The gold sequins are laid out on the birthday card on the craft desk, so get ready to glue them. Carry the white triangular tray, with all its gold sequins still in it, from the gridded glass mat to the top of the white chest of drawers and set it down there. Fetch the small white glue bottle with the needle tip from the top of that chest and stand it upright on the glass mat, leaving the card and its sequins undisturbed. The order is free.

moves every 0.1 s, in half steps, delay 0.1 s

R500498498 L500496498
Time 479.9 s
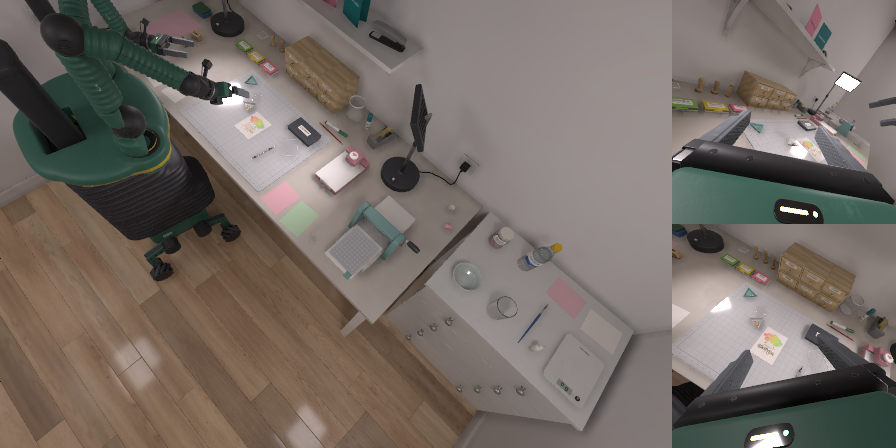C564 R432754504534573559593465490110e353654441 L367779595600507496498474404110e281699591

R504508509500498502500
R510524527503492505494
R518544547506488509500
R523556561509484512495
R523564569509482514500
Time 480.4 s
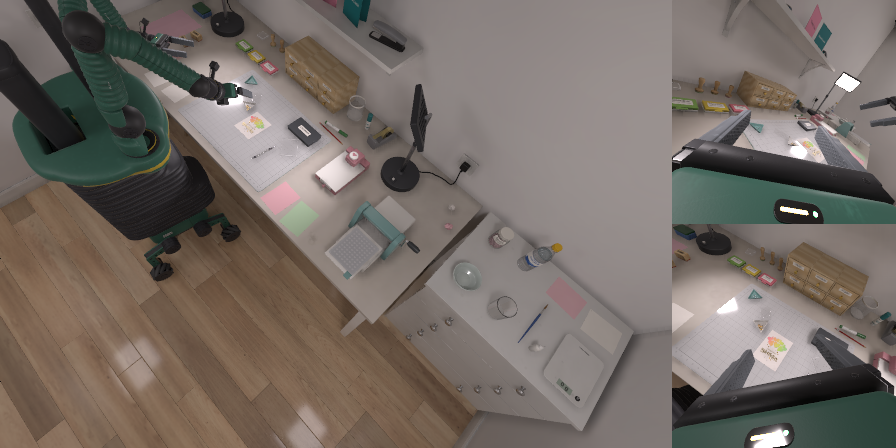C564 R434761512526573563595470495099e364654446 L366779595600507496498474404110e281698591

R521568571509482514495
R517572572511480514500
R513572571511480514495
R509574572512478516500
R505576571512478516497
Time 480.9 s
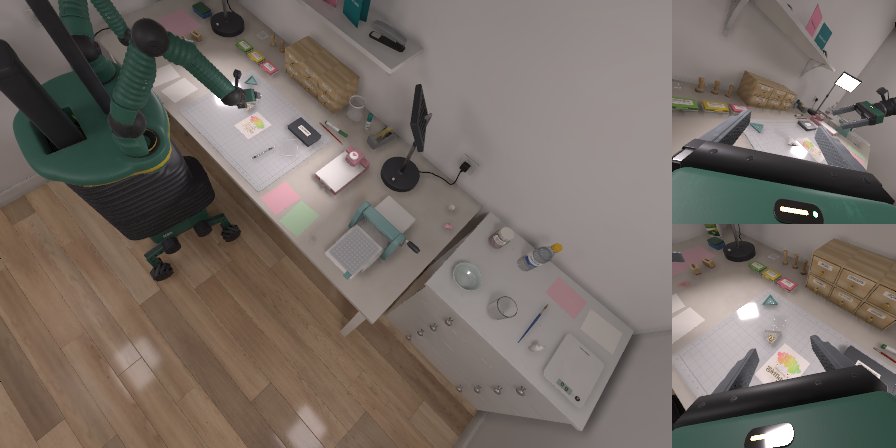C564 R439781531504570571598483511089e394666463 L367779595600507496498474404110e281698591

R499576566512480516500
R494572560511480514500
R491566553509482514500
R489558545509484512500
R489550537508486511500
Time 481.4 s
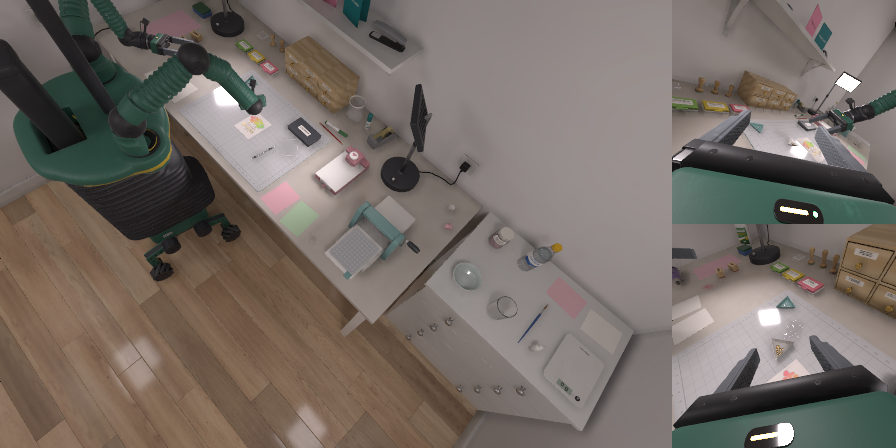C564 R438802549478562575595497530086e416694476 L367779595600507496498474404110e281698591

R490542531506488509500
R492528518505492505500
R495510507
hold
R499496496
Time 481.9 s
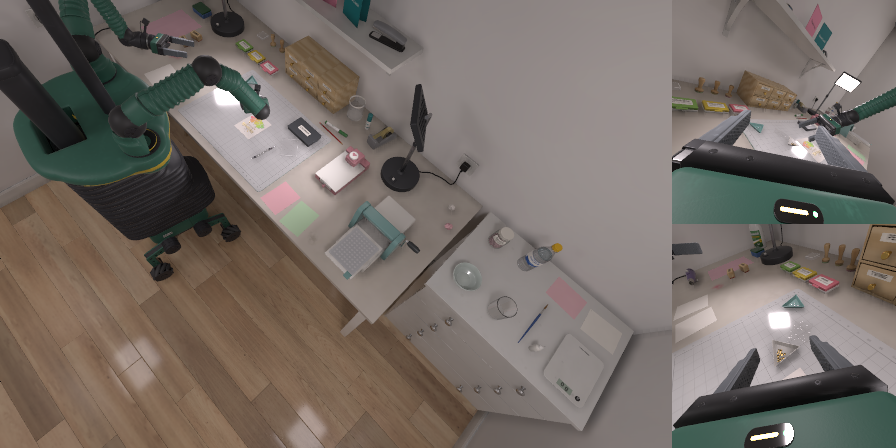C564 R436809554471559576593500536086e420704479 L367779595600507496498474404110e281698591

hold
hold
hold
R501494496
hold
hold
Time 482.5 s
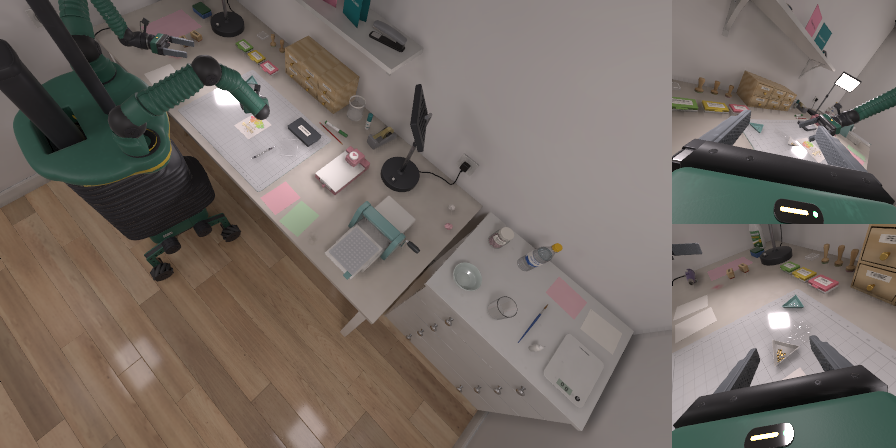C564 R437808554471559576593500536086e420703478 L367779595600507496498474404110e281698591

hold
R493514514500500502497
R486530530
R483538536
R486536532500500500500
